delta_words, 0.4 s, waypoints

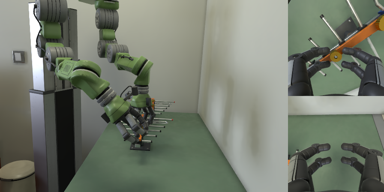R 8 267 677, 70 72 -3, -4 0 -100, 22, tips 19 -19 131, 18 19 131, -18 19 131, -18 -19 131. L -4 331 938, 0 100 0, 69 0 73, 26, tips 19 21 131, 18 -21 130, -18 -20 130, -18 21 130. Base. Camera 444, 1 20 98, 100 -4 0

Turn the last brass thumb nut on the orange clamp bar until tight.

R right 0 tipaway 0 open 1t500499500i500500500m500500500r500500500 L down 8 tipaway 0 close 14t500494499i500508500m500508500r500492500 B500500500
